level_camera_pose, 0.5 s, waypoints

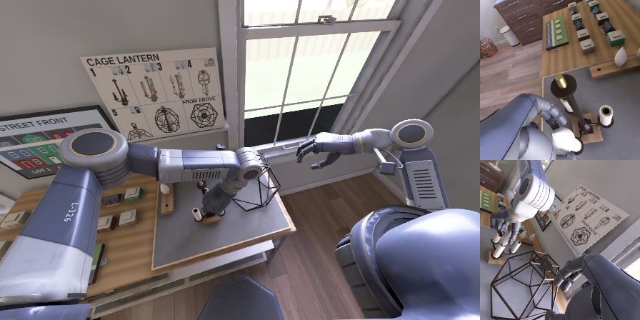R 221 391 349, -32 94 14, -86 -35 37, 36, tips 15 21 124, 23 72 125, 6 72 125, -10 40 66, -21 39 59. L -80 527 283, 2 96 29, 82 -18 54, 40, tips 15 -19 125, 24 -74 126, 6 -74 125, -10 -42 64, -22 -41 57. Base. Camera 705, 0 74 68, 100 0 0
R555598337468594514414465537036t500500500i500500500m500500500r500500500l500500500 L480632321502596529582482554040t500500500i500500500m500500500r500500500l500500500 B500500500

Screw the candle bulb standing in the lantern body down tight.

R555598337468594514414465537035l500500499 L480632321477595521492476597040m500499501r500501502l501501502
